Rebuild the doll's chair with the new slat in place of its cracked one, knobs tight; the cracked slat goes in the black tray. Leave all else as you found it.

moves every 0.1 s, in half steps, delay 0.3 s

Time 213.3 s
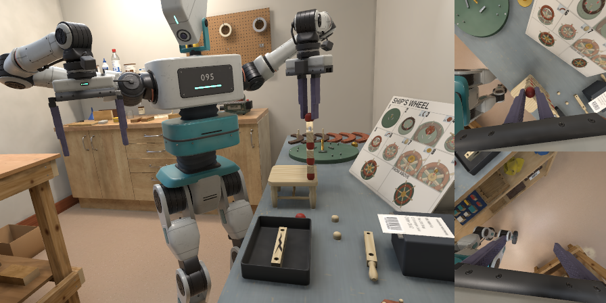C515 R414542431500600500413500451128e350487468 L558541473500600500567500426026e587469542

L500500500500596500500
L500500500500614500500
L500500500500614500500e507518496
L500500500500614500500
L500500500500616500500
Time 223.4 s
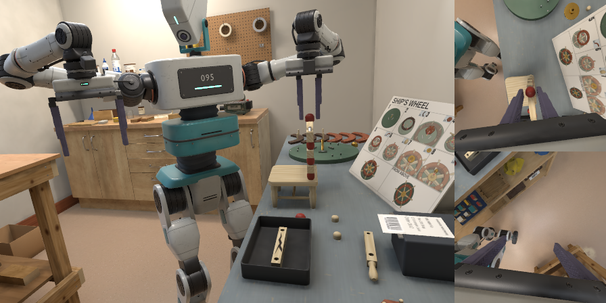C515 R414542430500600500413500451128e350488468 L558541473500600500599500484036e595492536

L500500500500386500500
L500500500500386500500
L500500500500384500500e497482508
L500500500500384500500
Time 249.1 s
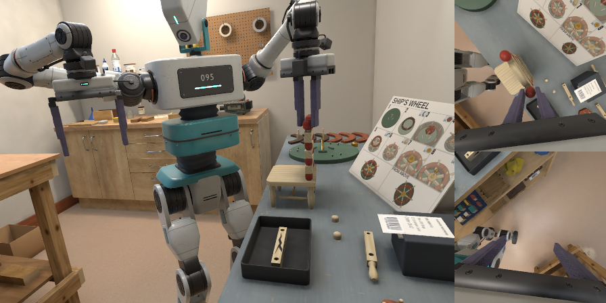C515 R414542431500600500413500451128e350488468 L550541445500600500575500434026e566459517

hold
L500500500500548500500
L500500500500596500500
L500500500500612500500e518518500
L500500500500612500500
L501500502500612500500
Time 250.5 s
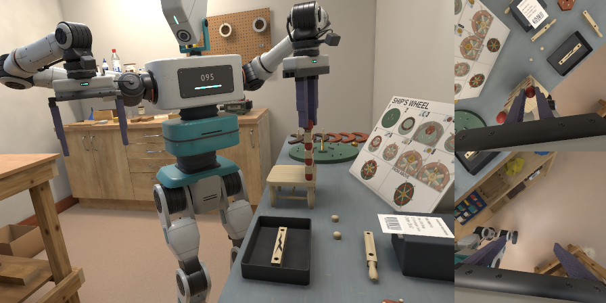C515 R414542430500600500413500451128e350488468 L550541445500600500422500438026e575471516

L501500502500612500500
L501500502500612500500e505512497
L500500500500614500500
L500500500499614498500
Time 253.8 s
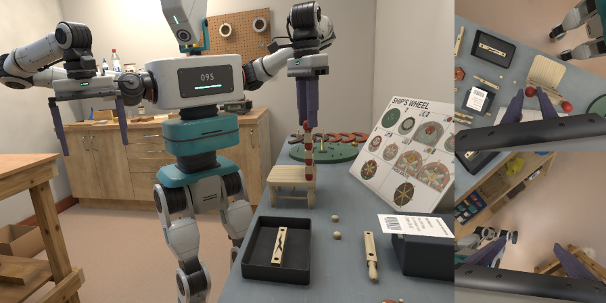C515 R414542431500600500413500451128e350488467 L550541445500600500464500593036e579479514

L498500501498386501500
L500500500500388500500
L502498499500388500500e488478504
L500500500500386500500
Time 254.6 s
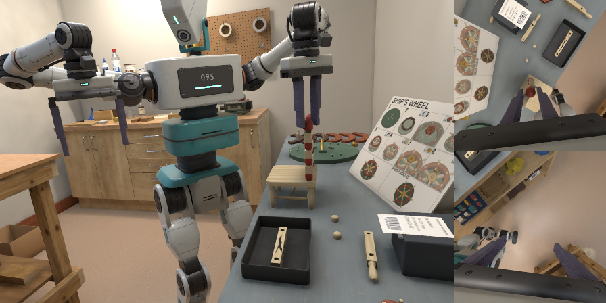C515 R414542431500600500413500451128e350488467 L550541445500600500413500450036e575471516

L500498500500388500500
L500500500500388500500
L500500500500386500500
L500500500500386500500e474472502
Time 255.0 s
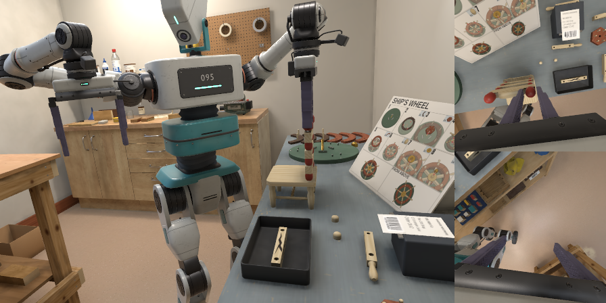C515 R414542431500600500413500451128e350488467 L550541445500600500480500402036e572466516

L500500500500396500464
L500498500500436500500
L500500500500478500500
hold
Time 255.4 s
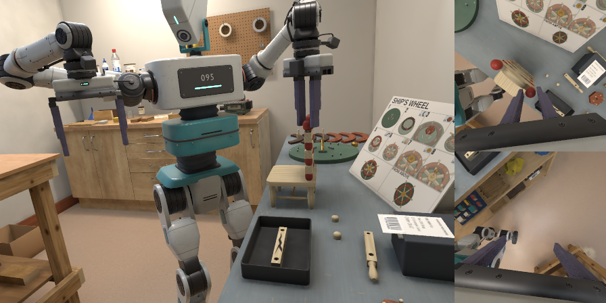C515 R414542431500600500413500451128e350488467 L550541445500600500561500421036e568461517

hold
hold
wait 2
L501500502500548500500
L501500502500594500500
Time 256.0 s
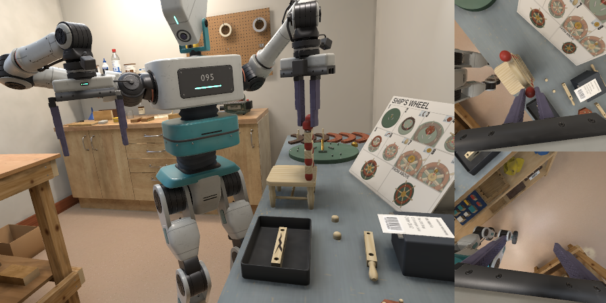C515 R414542430500600500413500451128e350488467 L550541445500600500575500433026e566459517

L500500500500610500500
L500502500500612500500
L500502500500614500500
L501500502500612500500
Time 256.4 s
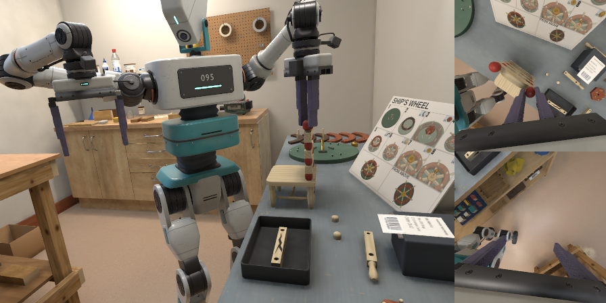C515 R414542430500600500413500451128e350488468 L550541445500600500538500407026e568462517

L501500502500612500500e513516498
L501500502500614500500
L498502501500614500500
L498502501500612500500
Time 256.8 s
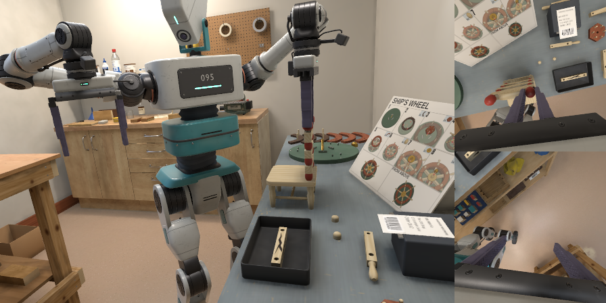C515 R414542430500600500413500451128e350488468 L550541445500600500465500406026e573467516

L498502501500612500500
L499500503500612500500
L501500502500612500500e505512497
L501502502502614499500
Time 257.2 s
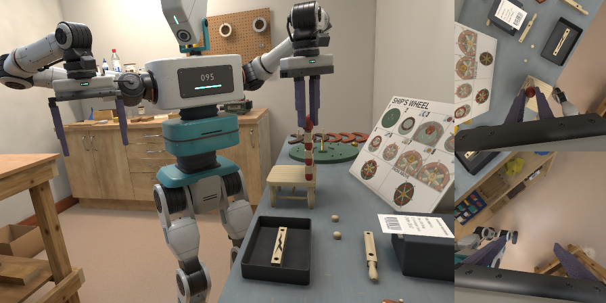C515 R414542430500600500413500451128e350488467 L550541445500600500403500476026e575472516

L500502500502614499500
L500502500500612500500
L498500501500612500500
L500500500500614500500
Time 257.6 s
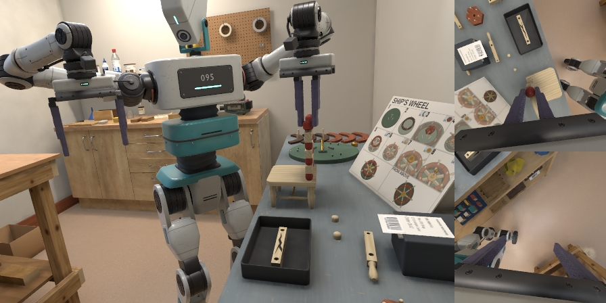C515 R414542430500600500413500451128e350488467 L550541445500600500418500558026e577475515

L500500500500614500500e504510498
L501500502500612500500
L500500500500612500500
L500500500500612500500
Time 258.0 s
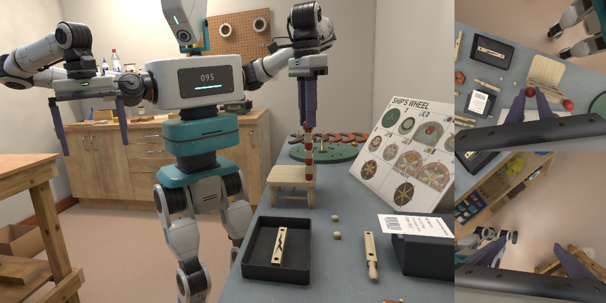C515 R414542430500600500413500451128e350488467 L550541445500600500479500598026e579480514

L500500500500614500500
L500500500500614500500e504512498
L500500500500612500500
L500500500500604500510
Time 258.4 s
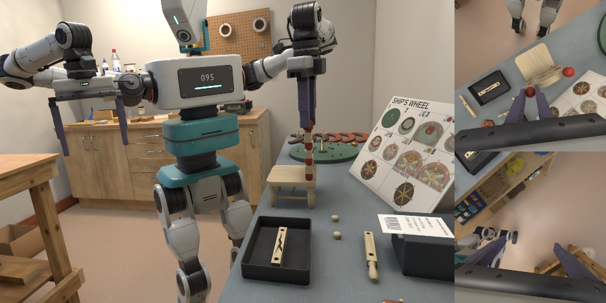C515 R414542430500600500413500451128e350488468 L550541445500600500560500580026e580483513

L500500500500566500500
hold
hold
L500500500500500500500
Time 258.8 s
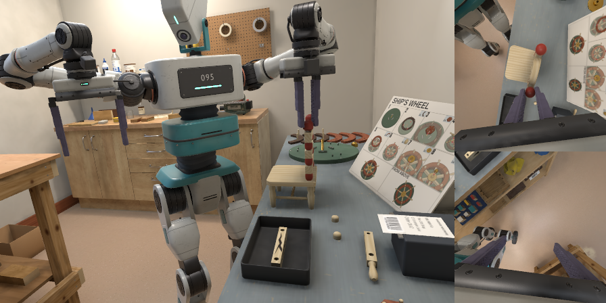C515 R414542430500600500413500451128e350488468 L550541445500600500600500503026e580486513

hold
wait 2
L500500500500452500500e497488504
L500500500500404500500
L500500500500388500500
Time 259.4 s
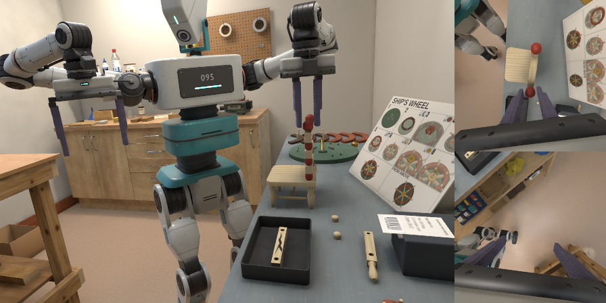C515 R414542431500600500413500451128e350488467 L550541445500600500600500499036e580486513

L500500500500388500500
L500500500500388500500
L500500500500388500500e496482504
L500500500500388500500
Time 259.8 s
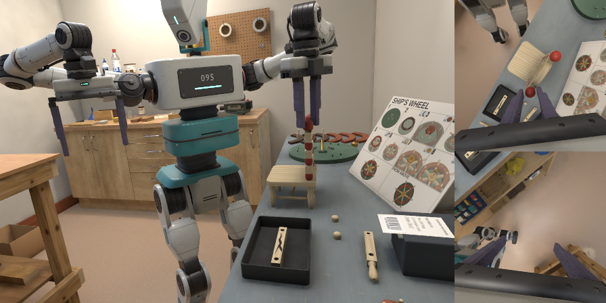C515 R414542431500600500413500451128e350488467 L550541445500600500590500543036e580484513

L500498500498386501500
L499500498498386501500
L500500500500388500500
L498500501500388500500e493480504
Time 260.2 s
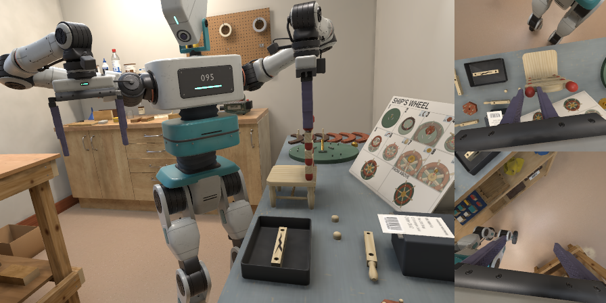C515 R414542431500600500413500451128e350488467 L550541445500600500516500599036e579481514

L500500500500388500500
L500500500500388500500
L500500500500386500500
L500498500500386500500e489476505
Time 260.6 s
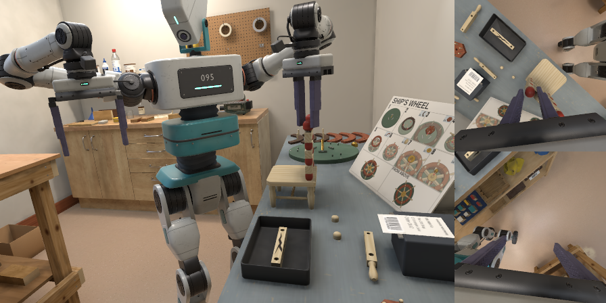C515 R414542430500600500413500451128e350488467 L550541445500600500436500577036e578478515

L500500500500388500500
L500500500498388501500
L500500500500388500500
L500500500500388500500
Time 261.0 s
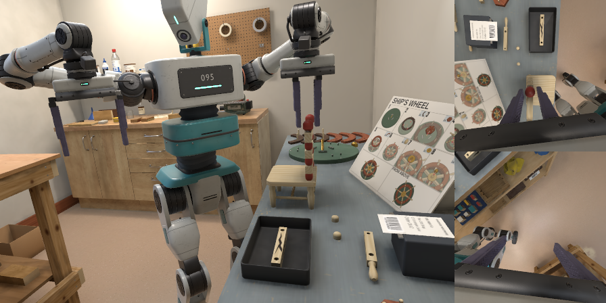C515 R414542430500600500413500451128e350488467 L550541445500600500400500502036e576474515

L499498498500388500500e484474504
L500500500500386500500
L500500500500386500500
L501500502500388500500
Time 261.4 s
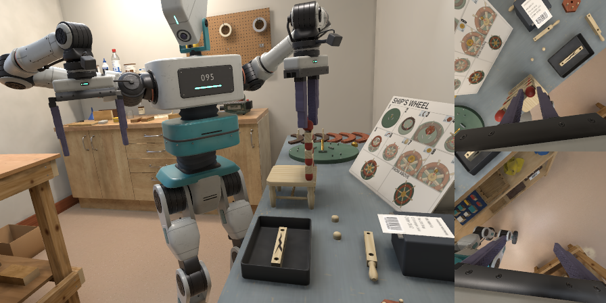C515 R414542431500600500413500451128e350488467 L550541445500600500433500426036e574470516

L500498500500388500500
L500498500500388500500e474474502
L500500500500396500464
L500500500500434500500
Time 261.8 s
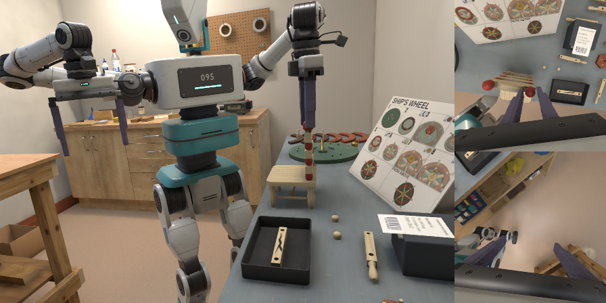C515 R414542431500600500413500451128e350488467 L550541445500600500512500401036e571464517

hold
hold
hold
hold
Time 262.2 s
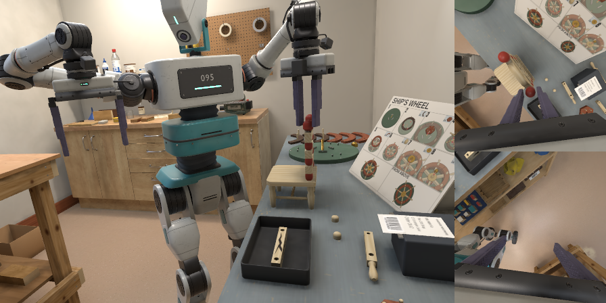C515 R414542431500600500413500451128e350488467 L550541445500600500574500433036e566460517

hold
hold
L498500501500548500500
L498500501500594500500
L500500500500610500500
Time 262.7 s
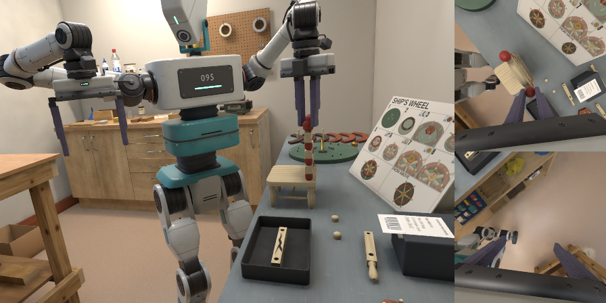C515 R414542430500600500413500451128e350488467 L550541445500600500574500433025e566460517

L501500502500612500500
L501500502500614500500
L501500502502614499500e513518496
L500500500502612499500
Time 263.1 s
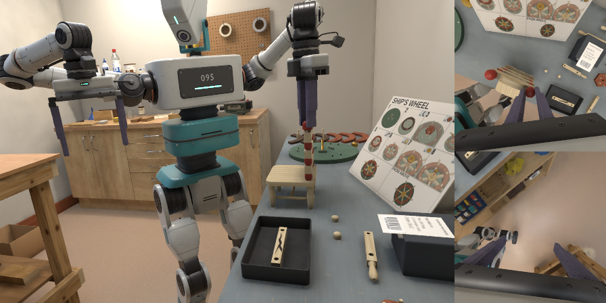C515 R414542430500600500413500451128e350488467 L550541445500600500517500401025e570464517

L500500500500612500500
L500500500500614500500
L500500500500614500500
L500500500500612500500e507516496
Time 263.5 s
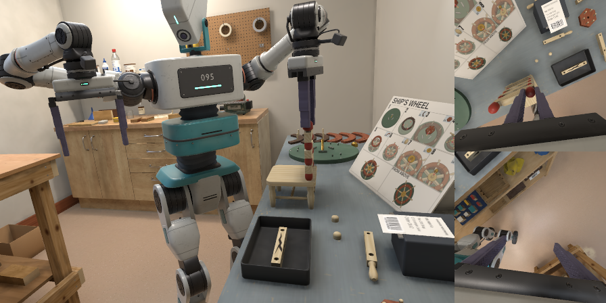C515 R414542430500600500413500451128e350488467 L550541445500600500437500423025e573468516

L501500502500612500500
L501500502500614500500
L500500500500614500500
L500500500500612500500
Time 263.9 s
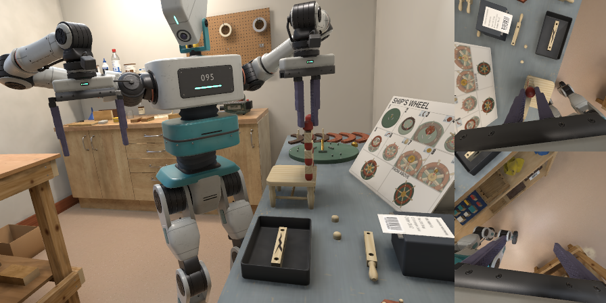C515 R414542430500600500413500451128e350488467 L550541445500600500400500497025e576473515

L500500500500612500500e504512496
L500500500500614500500
L500500500499614498500
L500500500499612498500
